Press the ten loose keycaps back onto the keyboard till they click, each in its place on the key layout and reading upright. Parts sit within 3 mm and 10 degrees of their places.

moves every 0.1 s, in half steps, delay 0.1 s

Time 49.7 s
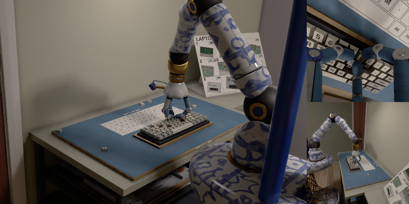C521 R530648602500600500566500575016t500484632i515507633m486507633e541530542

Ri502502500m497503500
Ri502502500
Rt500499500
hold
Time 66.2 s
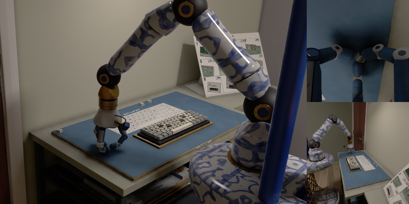C521 R473654543500600499403500477017t500484631i514507632m485508632e529534526

R503474501500498500500
R509460507500496500500
R520454516500494500500
R537460532499486498500
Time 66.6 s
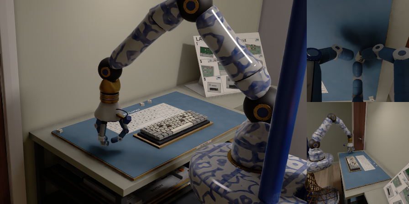C521 R474647544500600500403500475017t500484631i514507632m485508632e532531526

R554472547499480498500
R569484562502474499500
R582492572502468499500
R588496576500468500500
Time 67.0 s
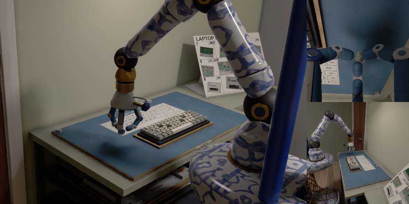C521 R490642557500600500411500455017t500484631i514507632m485508632e544524532

R588500576500468500500
R588502576501466497500
R585502573501468497500
R572508563500474500500
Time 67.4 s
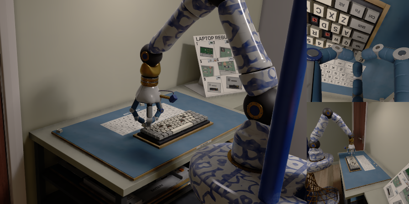C521 R507642572500600500422500437017t500483631i514507632m485508632e552522537

R556512550500478500500e516502522
R536510533501486497500
R520508516501492497500
R509504505
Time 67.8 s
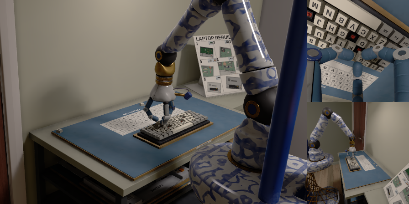C521 R517644581500600499432500427017t500483631i514507632m485508632e557522542

hold
R500500500
hold
hold
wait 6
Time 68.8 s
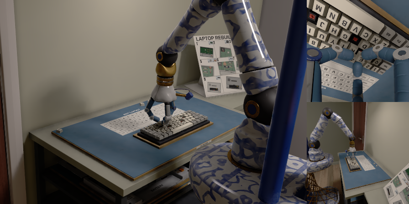C521 R518645582501600499433500426017t500483631i514507632m485508632e557522542

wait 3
R500500500500512500500
R500502500500524500500
R500504500500518500500
R500506500
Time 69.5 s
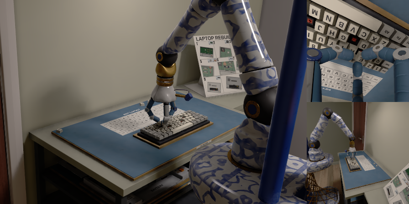C521 R518645582501600499425500434017t500483631i514507632m485508632e556522542

R500508500
R499510498
R499508498
R500504500
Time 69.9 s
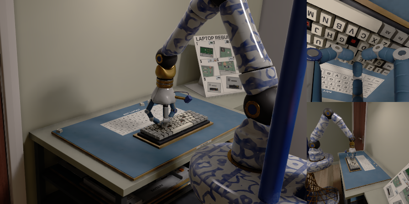C521 R518647581501600499425500434017t500483631i514507632m485508632e555523543

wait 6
Rt500499500i499500499m501500499
Rt500498501i501502500m499501500
Rt500497501i502502500m498502500
Rm498502501
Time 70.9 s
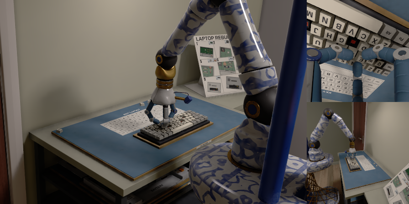C521 R518647582501600499425500434018t500483632i515508632m485508632e555523543

hold
hold
R497496497t500503500i498499500m502499500
R492492492t500506500i496498500m504497500
R492492492m504497500
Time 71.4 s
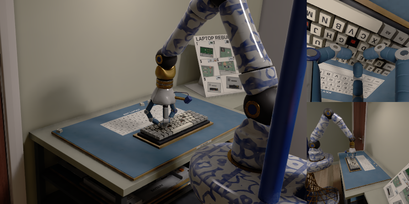C521 R518647581500600499425500434022t500481633i516509632m484509633e555523543

Rt500504500i496498500m504497500
R497502499t500504500i496498500m505498500
R500504500t500504500i496498500m505498500
R500510500t500504500i496498500m505498500
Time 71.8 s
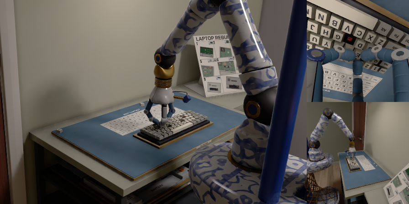C521 R517646580501600499424500434010t500487632i511507632m489506633e555523542

R500516500t500504500i496497500m505497500
R500520500t500504500i496497500m505497500
R502524499t500504500i496498500
R502526499t500504501
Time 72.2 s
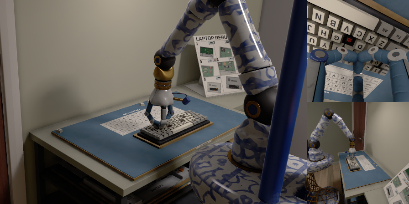C521 R516648580500600500425500434000t500492632i508504632m493504632e554523543

Rt500501500i499500500m501499500
Ri498499499m502498499
hold
R501520497i498499500m502498500
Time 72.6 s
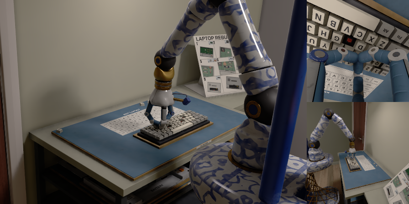C521 R516648581500600500424500434000t500492631i507504630m493505631e554524543

R501504497t500496502i503502502m498501502
R500486500t500487503i511506502m490505502
R499478509500508500500t500482503i515509502m485508502
R496476521501518502500i513507501m486508501
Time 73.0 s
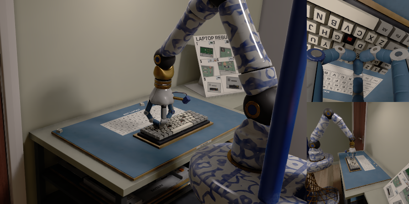C521 R516646581500600500423500436020t500481633i515509632m486508632e555523542

R488482544501534502500t500493499
R484488565501550502500m496502500
R478494587502564504500
R475496601502576506500
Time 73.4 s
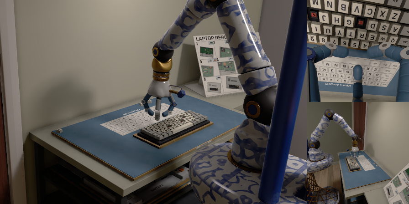C521 R513643592499600500408499461036t500474633i523513633m477513633e554525545

R473498607504582505500
R473500607506582504500
R473500605506580504500
R473500605505580502500
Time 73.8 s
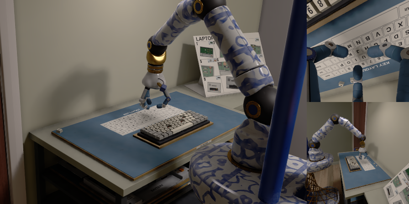C521 R507643618498600504404497529037t500474632i523513633m477513633e544537556

R471502607507582501500
R473508605507580501500
R477522590507568501500
R482534571504552500500
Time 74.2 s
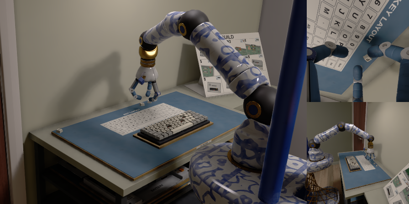C521 R501644638501600507432496573037t500474632i523513633m477513633e537552564

R488536544504534500500
R493530525504518500500
R498516512503508501500
hold
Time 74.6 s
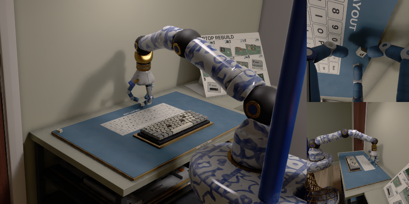C521 R499651647504600509450494587037t500474632i523513633m477513633e534568571

hold
R499498498
R499500498t500503500i497499500m503499500
R500510500500506500500t500509500i492496500m508496500
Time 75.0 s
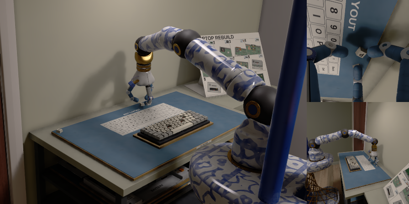C521 R499651647504600509451494587036t500474632i522513633m478513633e534568571

R500518500500510500500t500507500i494497500m506497500
R498516501t500501500i498499499m502499499
R499508498500502500500t500499500i498499500m502499500
Rt500502500i496497500m504497500
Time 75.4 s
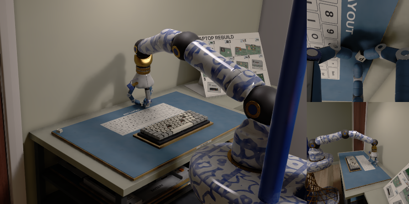C521 R499654647504600509455494589025t500479632i517510632m483510633e533570572

R500500500t500504500
Rt500505500i496498500m504497500
Rt500504500i499500500m501500500
Rt500500499i498499498m503499498
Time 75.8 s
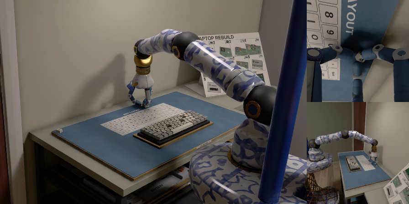C521 R499654647504600509455494589016t500484633i514508633m486507633e533570572

Rt500498499
hold
hold
hold
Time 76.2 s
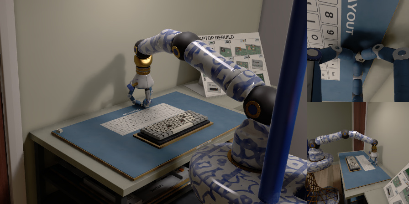C521 R499654647504600509455494589017t500483632i515507632m486507633e533570572

R500488500
R502474499
R508460492500492500500
R515452485500480500500
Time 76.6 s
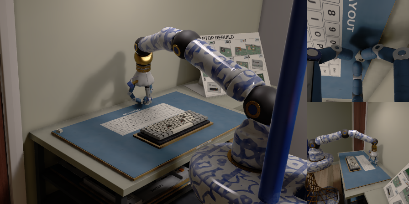C521 R499651647504600509454494589017t500483632i515507632m486507633e534569572

R528458473498464501500
R540470461496446502500
R554482449496430500500
R564490441495418498500e546420470
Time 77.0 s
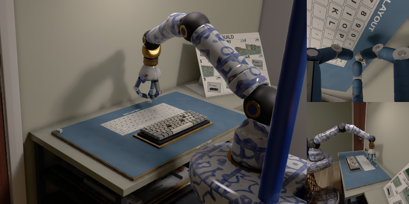C521 R506643640500600509427494569017t500483632i515507632m486507633e538554567

R566496435495412498500
R566500435494410496500
R567500437496410495500
R567500437496410495500
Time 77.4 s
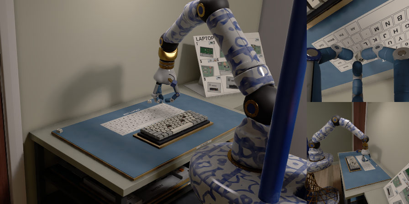C521 R521642626497600504400496509017t500483632i515507632m486507633e550537561

R566502435495412493500
R564504436495414493500
R554508447496426495500
R541510459498442494500
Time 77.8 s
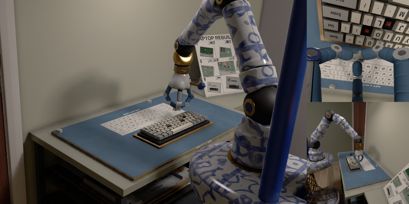C521 R535643612498600501416499446017t500483632i515507632m486507633e562528556

R526510474498462496500
R515510485499480498500
R508506494499492498500
hold
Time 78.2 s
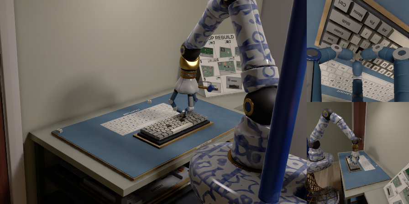C521 R540645606500600500432500426017t500483632i515507632m486507633e566525554

hold
hold
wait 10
R498504501500502500500
R498508501
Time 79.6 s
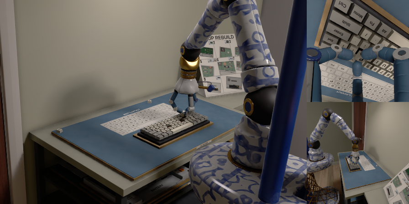C521 R540645606501600500432500426017t500483632i515507632m486507633e566525554

R498510501501502502500
R500510500
R500508500
R500506500
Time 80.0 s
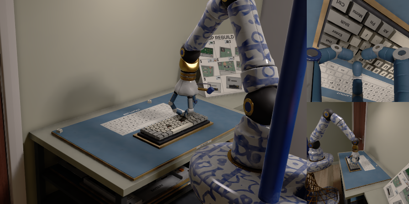C521 R540647607500600500431500427017t500483632i515507632m486507633e566526555

hold
Ri497500499m502500499
hold
hold
hold
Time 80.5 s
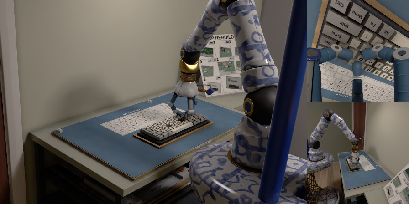C521 R540648607500600500431500427017t500483632i515507632m486507633e566526556

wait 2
Ri499501499m501501499
Rt500498501i501502500m498502500
Ri502503500m497502500
Rm497502500
hold
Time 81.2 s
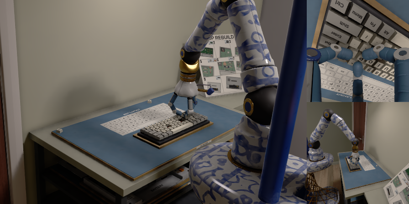C521 R540648607500600500431500427020t500481632i515509632m485509632e566526556

hold
hold
R496494495t500504500i497498500m503498500
R494490492t500506500i496497500m504498500
R494492492m504498500
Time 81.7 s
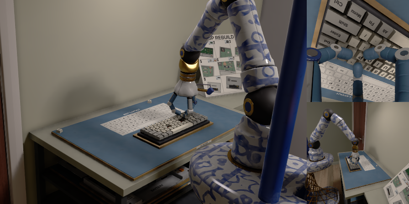C521 R539647606500600500431500427019t500483633i515509632m484509632e566526555

Rt500504500i496497500m504498500
Rt500504500i496498500m504498500
R500504500t500504500i496498500m504498500
R500510500t500504500i496498500m504498500
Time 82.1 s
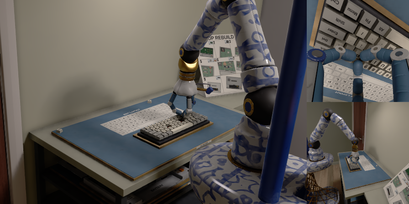C521 R539646605500600500431500427008t500489632i510506633m489506633e566526554

R500516500t500504500i496498500m504497500
R499520498t500505500i496497500m504497500
R500524500i496498500m504498500
R500524500497500499500
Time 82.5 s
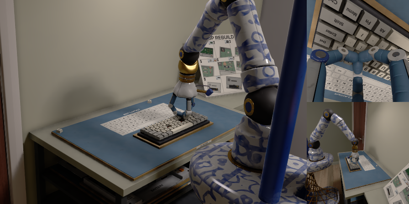C521 R539648605499600500431500427000t500493632i508504632m492504632e565526555

Rm504498501
hold
hold
R500506500t500492501i505503501m495503501
R500488500t500484501i511506500m489507500
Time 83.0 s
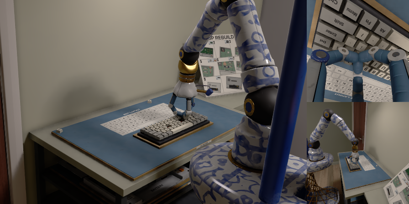C521 R539648605500600499431499427001t500492632i508504632m492504632e565526555

R495480509500506500500t500476500i518511499m482511499
R487478521501512502500t500485501i513508500m487508500
R475484543502522504500t500495500i507504501m493504501
R464488565502532506500i501500501m499501501
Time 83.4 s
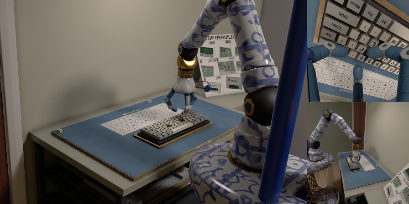C521 R536644610499600500425499434039t500472633i523514632m477514632e564527556

R452492583505540507500
R444496595506548508500
R441500601508550508500m500499500
R441500603509550507500
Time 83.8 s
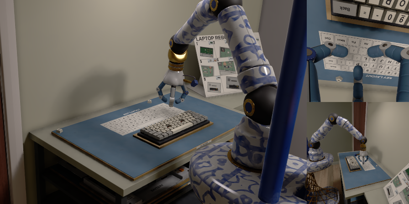C521 R526643627495600503409497459038t500473633i523513633m477514633e560534562

R439502604509552507500
R440508599509552507500
R449522584509544505500
R461534566509534505500
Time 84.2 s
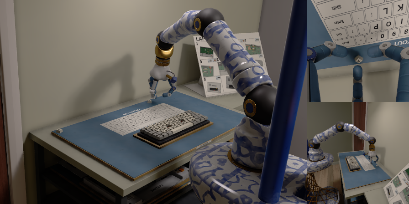C521 R513644649494599511400495496037t500473633i523513633m477513633e550551572

R474534546508522503500
R485528526505512502500
R494514511
R499504503
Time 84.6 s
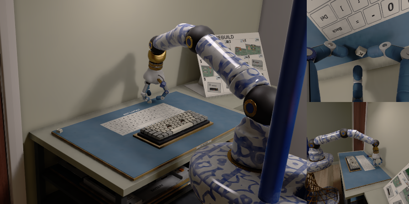C521 R508651658495599515401493510037t500473633i523513633m477513633e545566578

hold
hold
R502510499500498500500t500506500i495497500m505497500
R504520498500496500500t500512500i490495500m510495500
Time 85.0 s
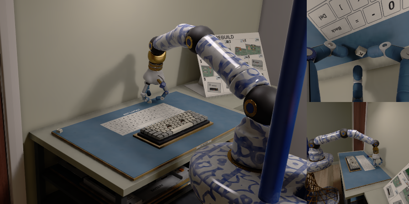C521 R508652658494599515401493510035t500474633i522512633m478512633e545566578

R504516498t500512500i490495500m510494500
R500508500t500500499i498499499m502499499
Rt500498500i499499500m502499500
Rt500502500m501500500
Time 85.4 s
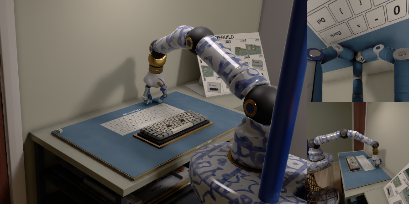C521 R508655658494599515401493508019t500482633i515509632m485508633e545567578

Rt500501499i497498499m503498499
Rt500502500i498499500m502499500
Rt500501499i498499499m502499499
Rm503499498
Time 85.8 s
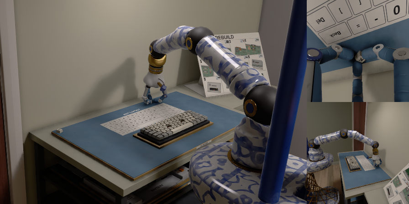C521 R508654658494599515401493508017t500484632i515508633m486507633e545567578

Ri498499498
hold
hold
Ri497500499
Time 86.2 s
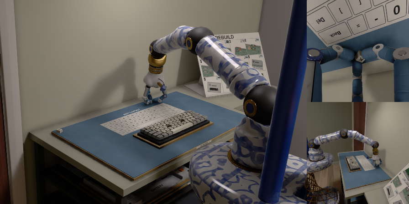C521 R508654658494599515401493508016t500485632i515507633m486507632e545567578

hold
R502494499
R502480499
R503466497499498498500
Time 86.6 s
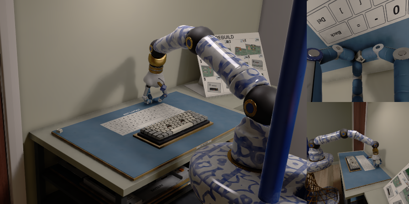C521 R508654658494599515401493509016t500485632i515507633m486507632e545566578

R507456486499494498500
R515454470497486499500e507442471
R527462450497478499500e513428469
R534474431495470498500
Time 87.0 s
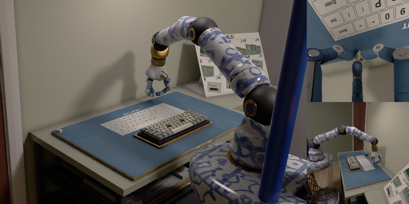C521 R511644651493599514400494498016t500485632i515508633m486507632e547554573

R542486415491462495500
R547494406493460494500
R546500403493458494500
R546500403491456493500
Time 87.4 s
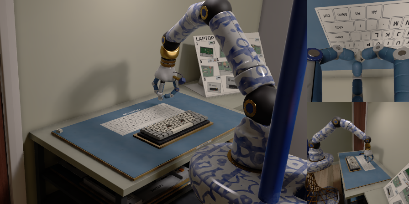C521 R520642634493599509404496473016t500485632i515508633m486507632e553540566

R548500404492456492500
R548502404492458492500
R546504403492458492500
R541506411494460492500
